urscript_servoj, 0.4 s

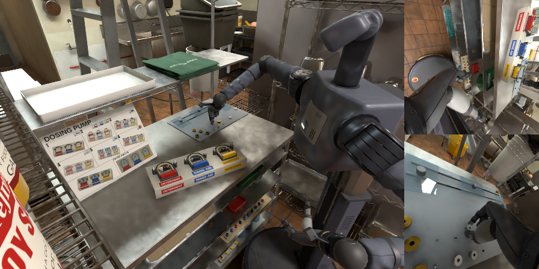R joints 82 84 -115 100 43 -70 116, 411 -585 26, 0 0 -100, 19 -98 0, 4, tips 15 32 125, 16 59 126, 6 43 74, -10 40 66, -21 39 59. L joints -53 23 28 138 91 -79 61, 193 176 101, -13 -99 -5, -51 3 86, 96, tips 15 12 123, 21 -106 124, 4 -106 125, -13 -107 122, -28 -104 102. Torso joints 780. Base. Camera 531 671 771, -4 -83 -56, -100 6 -1
servoj([1.4366, 1.4636, -1.9992, 1.7531, 0.7522, -1.2243, 2.0207]) # right
rq_move(245) # right
set_thumb([0.015, 0.032, 0.125]) # right
set_index([0.016, 0.059, 0.126]) # right
set_middle([0.006, 0.043, 0.074]) # right
set_ring([-0.010, 0.040, 0.066]) # right
set_little([-0.021, 0.039, 0.059]) # right
servoj([-0.9176, 0.4066, 0.4831, 2.4085, 1.5828, -1.3727, 1.0674]) # left
rq_move(0) # left
set_thumb([0.015, 0.012, 0.123]) # left
set_index([0.021, -0.106, 0.124]) # left
set_middle([0.004, -0.106, 0.125]) # left
set_ring([-0.013, -0.107, 0.122]) # left
set_little([-0.028, -0.104, 0.102]) # left
set_torso([0.780])
set_base([0.000, 0.000, 0.0000])

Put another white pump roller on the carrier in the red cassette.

servoj([1.4533, 1.4769, -1.9784, 1.7781, 0.7612, -1.2566, 1.9972]) # right
rq_move(255) # right
set_thumb([0.016, 0.045, 0.121]) # right
set_index([0.018, 0.049, 0.123]) # right
set_middle([0.006, 0.043, 0.069]) # right
set_ring([-0.010, 0.040, 0.060]) # right
set_little([-0.020, 0.040, 0.055]) # right
set_base([0.000, 0.000, 0.0001])
